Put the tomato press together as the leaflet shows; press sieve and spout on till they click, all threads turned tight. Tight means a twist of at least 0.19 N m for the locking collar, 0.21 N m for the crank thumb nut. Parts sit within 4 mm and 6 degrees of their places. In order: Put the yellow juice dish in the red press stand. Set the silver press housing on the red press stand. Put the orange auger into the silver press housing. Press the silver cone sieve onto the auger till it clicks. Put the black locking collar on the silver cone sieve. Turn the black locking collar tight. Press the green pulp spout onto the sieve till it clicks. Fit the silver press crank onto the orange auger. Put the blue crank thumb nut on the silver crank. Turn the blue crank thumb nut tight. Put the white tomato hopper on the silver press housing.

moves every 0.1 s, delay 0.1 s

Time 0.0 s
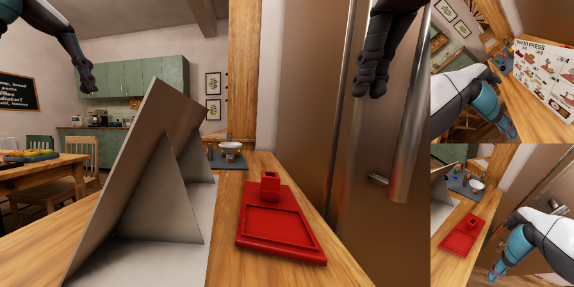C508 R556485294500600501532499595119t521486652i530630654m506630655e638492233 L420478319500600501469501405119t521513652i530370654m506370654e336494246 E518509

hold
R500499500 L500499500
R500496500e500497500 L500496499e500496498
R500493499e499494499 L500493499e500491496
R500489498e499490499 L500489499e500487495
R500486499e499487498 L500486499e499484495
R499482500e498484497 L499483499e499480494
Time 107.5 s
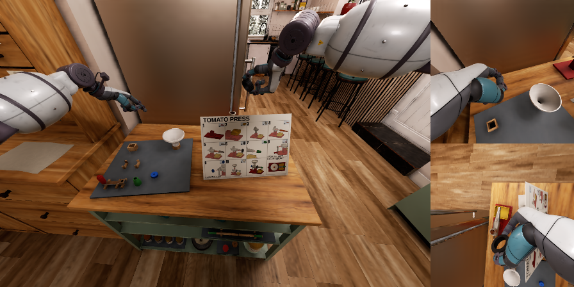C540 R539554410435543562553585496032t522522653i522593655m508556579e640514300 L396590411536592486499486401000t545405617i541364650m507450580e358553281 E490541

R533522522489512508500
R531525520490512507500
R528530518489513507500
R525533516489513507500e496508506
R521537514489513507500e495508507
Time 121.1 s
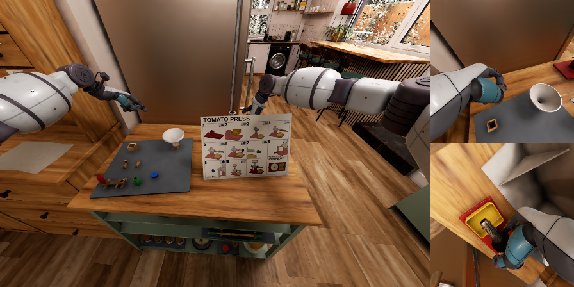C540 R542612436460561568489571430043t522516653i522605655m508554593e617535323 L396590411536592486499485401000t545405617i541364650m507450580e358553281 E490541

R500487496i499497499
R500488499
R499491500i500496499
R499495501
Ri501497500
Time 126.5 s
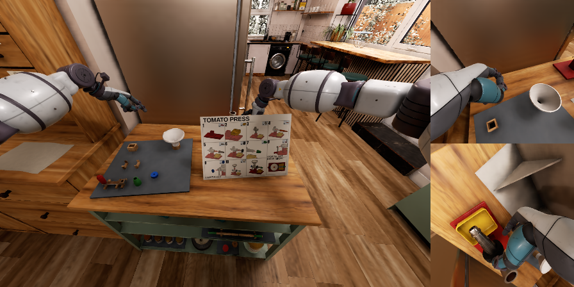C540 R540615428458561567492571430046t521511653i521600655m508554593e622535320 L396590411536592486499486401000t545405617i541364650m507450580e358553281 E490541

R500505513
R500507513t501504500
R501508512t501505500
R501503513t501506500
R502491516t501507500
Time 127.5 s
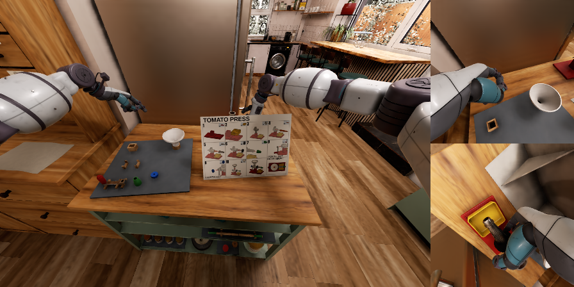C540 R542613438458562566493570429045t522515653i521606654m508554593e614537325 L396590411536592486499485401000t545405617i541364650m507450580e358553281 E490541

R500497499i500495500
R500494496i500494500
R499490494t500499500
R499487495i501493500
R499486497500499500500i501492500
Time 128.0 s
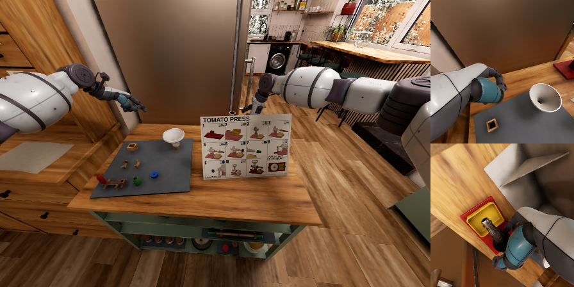C540 R542612437458562566492571430046t522514653i521606654m508554593e616535323 L396590411536592486499485401000t545405617i541364650m507450580e358553281 E490541

R500486499i501491500
R500494497i501490500
R498508490
R498521483i501492500e511502493
R497525479i500498500
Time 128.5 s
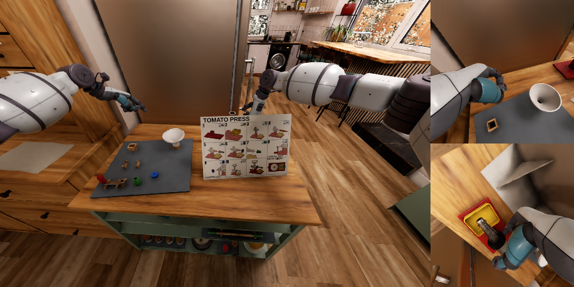C540 R541608434458562566493571429043t522513653i522599654m508554593e618534322 L396590411536592486499486401000t545405617i541364650m507450580e358553281 E490541

R498519484i500504500
R500508497i500506500
R500505507
R500506512t500505500
R500508513
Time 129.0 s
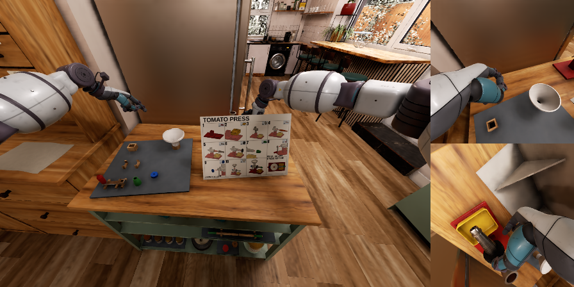C540 R540615429458561567493571430048t521510653i522602654m508554593e621535321 L396590411536592486499486401000t545405617i541364650m507450580e357553281 E490541

R501509512t501506500
R502503512
R502491516t501507501
R502483515t501506501
R500484505t500500501
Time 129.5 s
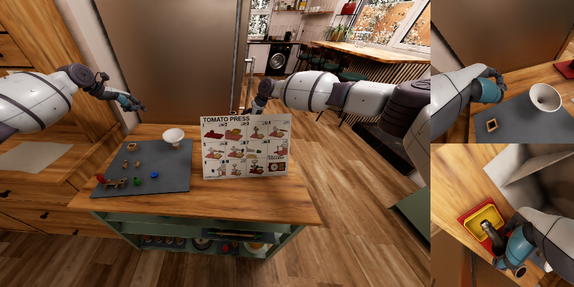C540 R541615436457562566493571430043t521515653i522602654m508554593e616537323 L396590411536592486499485401000t545405617i541364650m507450580e357553281 E490541

R500488497t500497500i499499500
R500487495
R500486496i500495500
R500487498
R499494496i501493501
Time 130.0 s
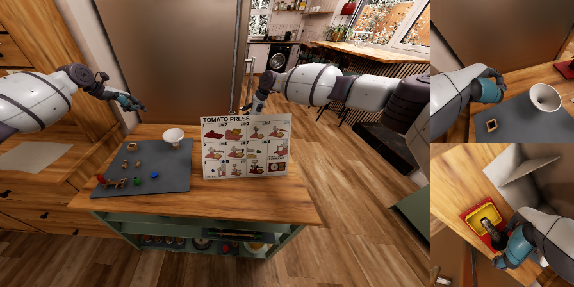C540 R541608436458562566493571429047t521513654i521607654m508554593e616534323 L396590411536592486499486401000t545405617i541364650m507450580e357553281 E490541

R498508489i501492501
R498520482
R498525478i500499500e513504491
R498519484i500503500
R499509498
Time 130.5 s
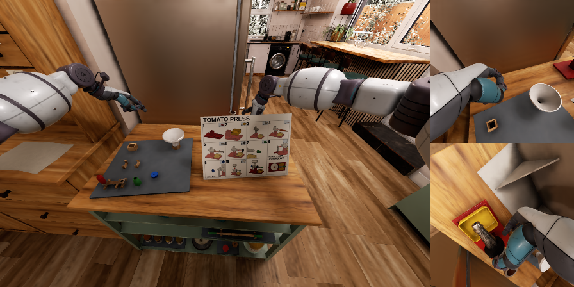C540 R540613429458562566493571430043t521513654i522599655m508554593e621535320 L396590411536592486499485401000t545405617i541364650m507450580e358553281 E490541

R500505508
R501505512t501505500
R501507513
R501509512t502506500
R501503513
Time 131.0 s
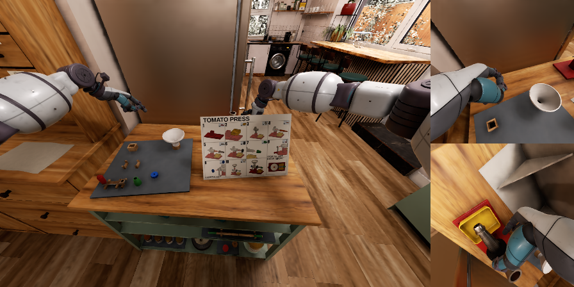C540 R541616432457561566493571430048t520510653i522602655m508554593e619536322 L396590411536592486499486401000t545405617i541364650m507450580e358553281 E490541

R502491516t502507500
R502483515t501506500
R500484505t499500500
R499487496t499497500i500499499
R500487494i500497499
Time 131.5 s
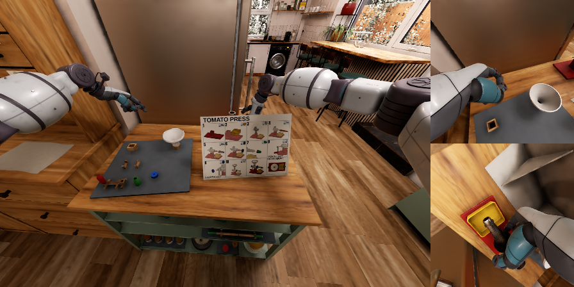C540 R541613437457562566493570429043t522516653i522605655m508554593e615536324 L396590411536592486499485401000t545405617i541364650m507450580e358553281 E490541

R500486496i500496499
R500487499i500494500
R500490501
R500495502i500493500
Ri501492500
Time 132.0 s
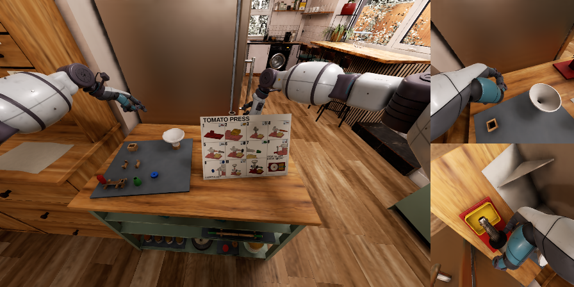C540 R541607436458562566493570429047t521513653i521607654m508554593e617533323 L396590411536592486499486401000t545405617i541364650m507450580e358553281 E490541

Ri501491501
hold
Ri502491501
R500500502i502491500
Ri502490500
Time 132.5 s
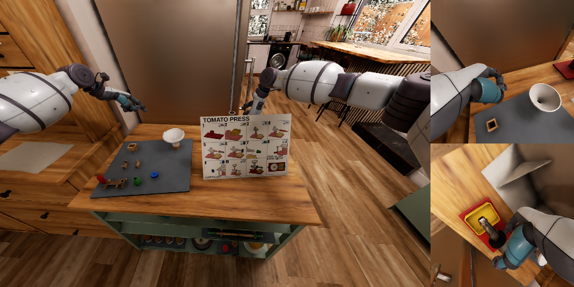C540 R541606436458562566493570429046t521513653i521605655m508554593e617533323 L396590411536592486499486401000t545405617i541364650m507450580e358553281 E490541

hold
hold
R499509494i502490500
R497519485501500499500e510500493
R497524480
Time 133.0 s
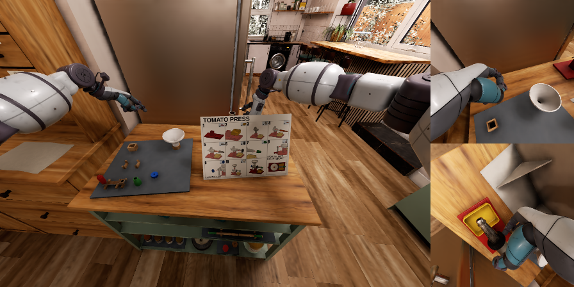C540 R541608433458562566493570429042t521513653i522597655m508554593e618533323 L396590411536592486499486401000t545405617i541364650m507450580e358553281 E490541

R497521480500500499500i499503500
R499513491i499507500
R500505504i499507500
R501505511t500504500
R501506513t501504500
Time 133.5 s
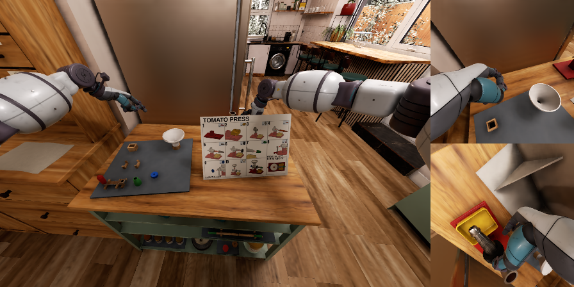C540 R540615429458562566494571430047t520511653i522601655m508554593e620535321 L396590411536592486499486401000t545405617i541364650m507450580e358553281 E490541

R501507512i500501500
R501507512t502505500
R502496515
R502485517t502506500
R500482509t501501500
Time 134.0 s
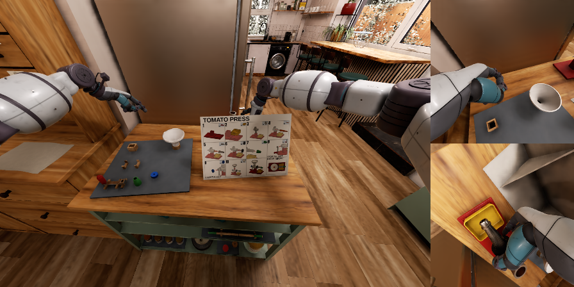C540 R541615436458563566494571429044t521514653i522602655m508554593e616537324 L396590411536592486499485401000t545405617i541364650m507450580e358553281 E490541

R499487499t500499500
R500487495t499498500
R501486496i500496500
R500487498i500494500
R499490498t500499500i500493500
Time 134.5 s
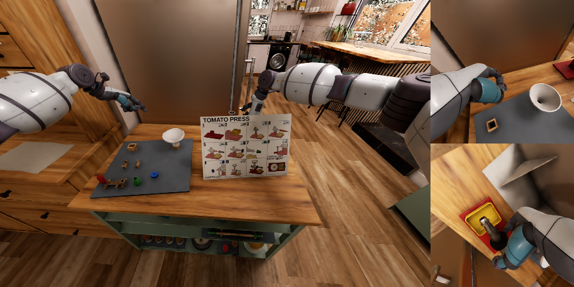C540 R541608436459563566494571429046t521514653i521607655m508554593e616534324 L396590411536592486499486401000t545405617i541364650m507450580e358553281 E490541

R498503492
R498516484i501493500
R498523479i501497500e513505492
R498522480i500502500e511503493
R499513492
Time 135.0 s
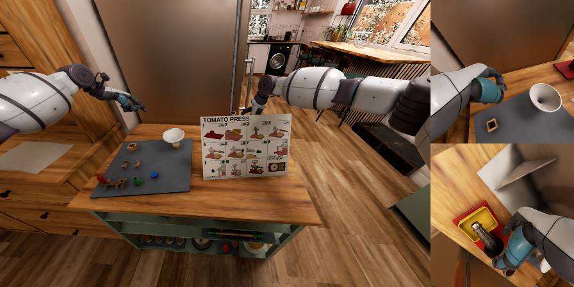C540 R540613428459563566494571430043t522513653i522599655m508554593e620534321 L396590411536592486499485401000t545405617i541364650m507450580e358553281 E490541

R501504505
R501504511i500501500
R500506512t501502500
R501508512t501503501
R501506512
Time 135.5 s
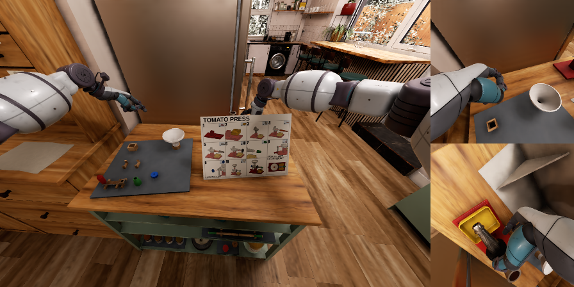C540 R540616431458562566494571430048t521510653i521602655m508554593e619535322 L396590411536592486499486401000t545405617i541364650m507450580e358553281 E490541

R502496515t501506501
R502484517t502506500
R500482509t501502500
R499486499t500499499
R500487495t499498500
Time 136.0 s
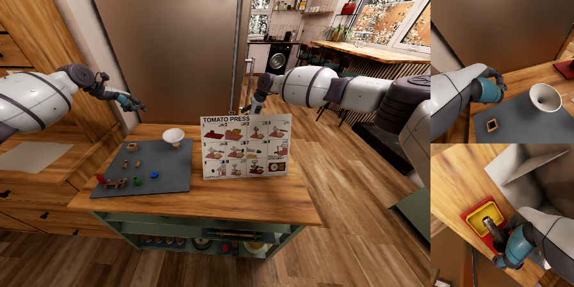C540 R541612437458563566494570429044t522516654i521605655m508554593e614535324 L396590411536592486499485401000t545405617i541364650m507450580e358553281 E490541

R500486495t499498500i500496500
R500488497
R500491499i501494500
R498502492i501494500
R497515483i501493500
